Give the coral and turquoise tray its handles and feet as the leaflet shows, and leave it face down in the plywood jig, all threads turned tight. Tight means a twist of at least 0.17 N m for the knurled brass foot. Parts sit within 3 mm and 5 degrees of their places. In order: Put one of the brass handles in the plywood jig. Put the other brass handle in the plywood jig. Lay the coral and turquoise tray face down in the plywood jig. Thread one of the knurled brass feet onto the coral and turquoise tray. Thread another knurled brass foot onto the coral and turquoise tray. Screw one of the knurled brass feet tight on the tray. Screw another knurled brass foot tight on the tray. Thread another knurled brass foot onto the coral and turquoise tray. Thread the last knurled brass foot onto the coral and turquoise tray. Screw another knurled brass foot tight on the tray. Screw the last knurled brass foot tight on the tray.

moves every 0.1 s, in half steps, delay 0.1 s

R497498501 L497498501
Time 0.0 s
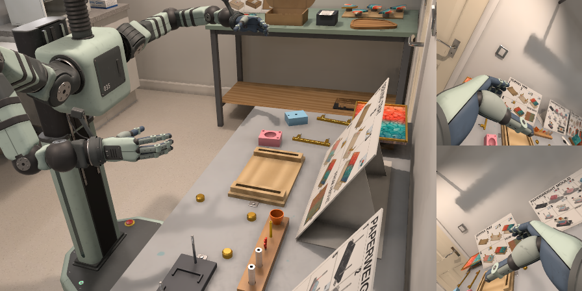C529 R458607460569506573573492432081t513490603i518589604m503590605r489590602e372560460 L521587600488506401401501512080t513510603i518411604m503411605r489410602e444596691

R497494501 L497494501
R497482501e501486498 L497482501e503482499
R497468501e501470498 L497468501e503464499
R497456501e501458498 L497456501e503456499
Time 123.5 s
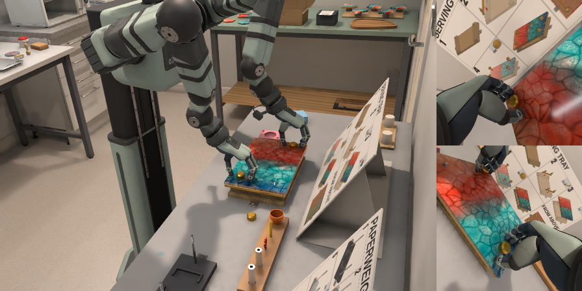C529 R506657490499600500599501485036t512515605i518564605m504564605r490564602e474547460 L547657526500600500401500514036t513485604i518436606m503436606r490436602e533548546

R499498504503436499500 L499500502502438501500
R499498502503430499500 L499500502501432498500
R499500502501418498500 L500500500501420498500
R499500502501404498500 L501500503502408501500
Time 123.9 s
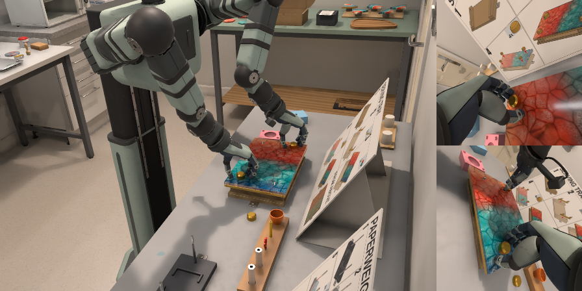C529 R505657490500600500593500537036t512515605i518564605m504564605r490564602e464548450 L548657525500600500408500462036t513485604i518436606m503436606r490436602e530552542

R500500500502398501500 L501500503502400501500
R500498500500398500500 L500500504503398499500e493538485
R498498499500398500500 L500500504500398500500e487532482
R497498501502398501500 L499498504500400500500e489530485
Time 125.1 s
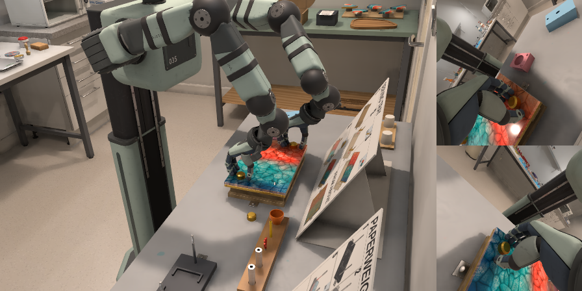C529 R506657489500600500413500550036t512515605i518564605m504564605r490564602e493550489 L549657526500600500587500450036t513485604i518436606m503436606r490436602e543569552

R496498499 L494498500500494500500
R495500496500500500500
hold
hold
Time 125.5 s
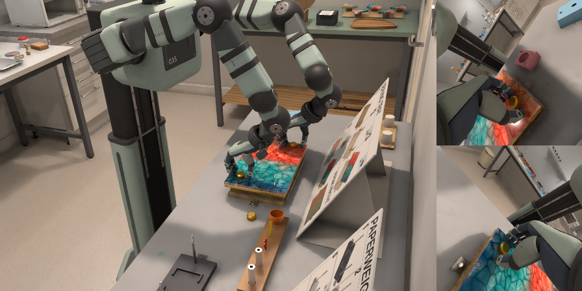C529 R506657489499600500412499547036t512515605i518564605m504564605r490564602e493550490 L548657526500600500588500453036t513485604i518436606m503436606r490436602e544569553

hold
hold
R499500502 L496500505
R499500502
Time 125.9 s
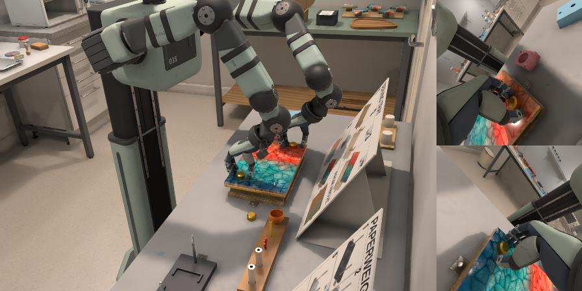C529 R506657489499600500412499547036t512515605i518564605m504564605r490564602e493550490 L548657526500600500588500452036t513485604i518436606m503436606r490436602e544569553

hold
hold
Rt500504499i500498500m500498500r500498500 L495496502t500498500i500503500m500503500r500503500
R497498501500502500500t500506499i500495500m500496500r500495500 L495496502500502500500t500495500i500506500m500506500r500505500
Rt500506500m500496500 Lr500505500
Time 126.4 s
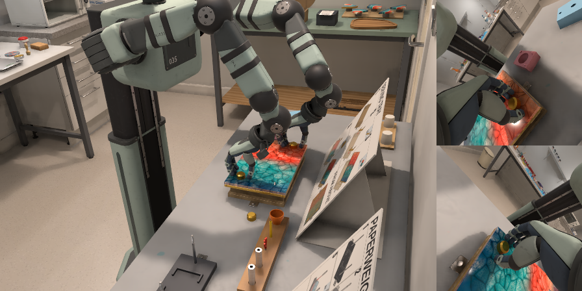C529 R506657489499600500412499548032t513518604i518562605m504562605r490562602e493550490 L548657527500600500588500452032t513483604i518439606m503439606r490438602e544569553

R497500501500502500500i500496500m500496500r500495500 L496498500500502500500t499496500i500506500m500506500r500505500
Rt500503500i500496500m500496500r500496500 Lt499496500i500506500m500506500r500505500
R499498502501502498500t500504500i500496500m500496500r500496500 L497498501500502500500i500506500m500506500r500505500
Rt500504500i500496500m500496500r500496500 Lt500501500i500506500m500506500r500505500
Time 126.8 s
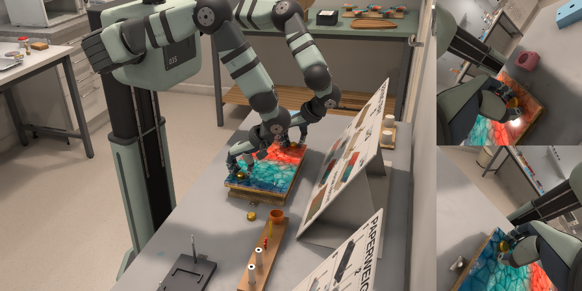C529 R506657489500600500413500549022t513522604i518557605m504557605r490556602e493550490 L548657527499600500587501451020t512479604i518446606m503446606r490444602e544569553

R497498501500502500500t500504500m500496500r500496500 L497498503500502500500i500506500r500505500
R497500501500504500500t500499500i499501500m500496500r500496500 L497498503500504500500t501495499i500504499m500502499r500507500
R497500501500506500500m500496500r500496500 L497500501498506499500t501485497i499507497m500503498
R497498501500514500500m500496500r500496500 L497500501498514499500t502477493i499510495m500505497
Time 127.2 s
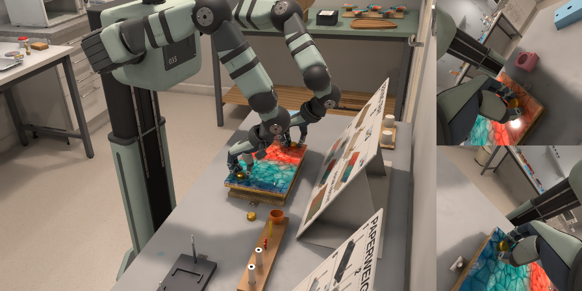C529 R506657490500600500414500552021t513522605i518557605m504553605r490552602e493550489 L548657527500600500586500448018t513479604i518449606m503448606r490451602e543569552

R497498501500530500500t501509498i500495499m500500499r500498500 L497498501500530500500i499511495m500506497
R496500499498562499500t501514496i500492498m500499498 L496498500500562500500t502478493i500513495m501508497r500502500
R494500498498592499500t501511498i500493499m500499499 L494498500498592499500t501480493
R492500499500606500500e435498390 L494498500498606499500
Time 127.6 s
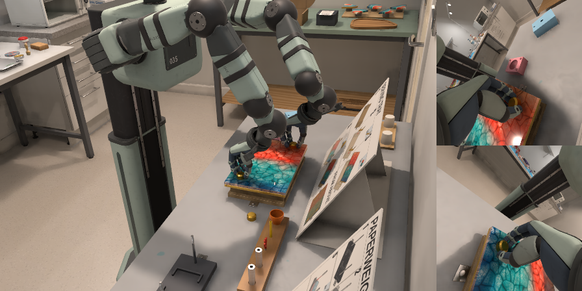C529 R506657489500600500445500583017t511525604i518556605m504553604r490549602e487549475 L548657526499600500555500416016t514477604i519449605m503448605r490454602e534565543

R493500502500608500500t503510497i500493498m500497499 L494498500500608500500
R495500502500608500500t505513496i500493498 L495500502500608500500
R494500504500608500500t506515495i499492497m500496498 L495500502498608499500e471472487
R494500504500610500500t506517495i499491498m500496499 L492500503497608501500e503480508
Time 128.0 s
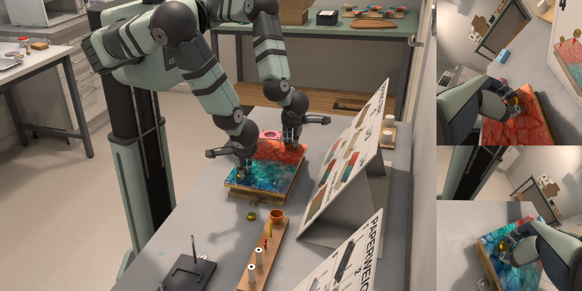C529 R506657489500600500523500597016t510525604i518555605m504553604r490549602e471547456 L548657526500600500477500403015t515477604i519449605m504449605r490454602e524557536

R495500507500610500500t506519494i499489497m500495499 L492500503497608501500e523486519
R495498507499608502500t506520493 L492500503497610501500t497480493m500507497e526484523
R495498507499606502500i499488496 L492500503497608501500e525482524
R495500509498600499500t507519493m500495498 L492500505497600501500e530488528
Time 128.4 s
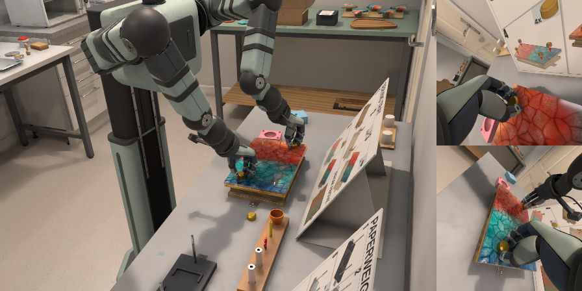C529 R506657489499600501587500549015t511526604i518555605m503552605r490549602e462548449 L548657525500600501413501451015t515476604i519448605m503448605r490454602e528553541

R497500507498594499500 L490500505497594501500e531484531
R497500507497580501500e546504530 L490500505497580501500
R497500507498562499500e554498539 L492500505499562502500
R497500507498550499500 L492500505499552502500t498483494i497516494m501510496
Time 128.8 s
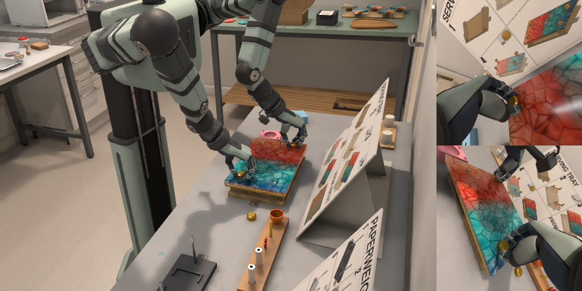C529 R506657489500600500600500491015t513526604i517556605m503552604r490549602e470549454 L548657525501600501400501509015t514475604i519447606m503447606r490454602e533549546

R500500506500548500500 L492500505499548502500
R500500506499548502500 L493500506499548504500
R500498506497550501500e566516580 L492500505499552504500
R502498507498552499500 L491500507499554504500
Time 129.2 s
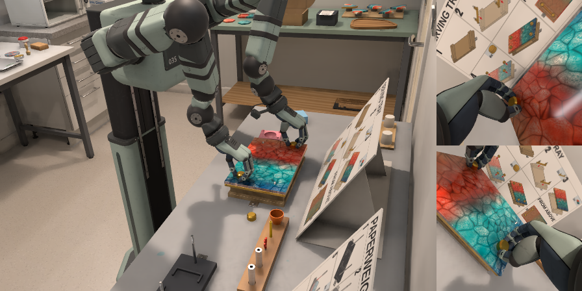C529 R506657490500600501590501456015t513526604i517556605m503551604r490549602e484549471 L548657525501600501411501545016t513475604i517447606m503446606r490454602e538546553

R502498507498554499500e548522576 L491500507499554504500
R502498505496556499500 L493500506499556504500
R502498505498562499500 L493500506499560504500
R504498506498566499500t503519493i500487496m501497499 L493500506499566504500
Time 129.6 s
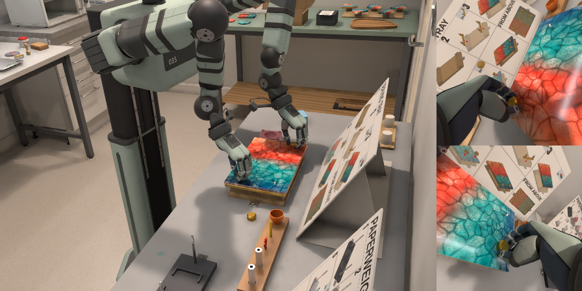C529 R506657490500600501563500422015t513526604i517556605m503551604r490549602e492552485 L547657526501600501437500578016t512475604i517447606m503446606r490454602e547544568

R505498504497570501500 L493500506497570501500
R503498503497582501500 L495498507497584501500
R503498503498598499500e510510525 L498498506499600504500
R504498501500608500500 L498498506499608504500
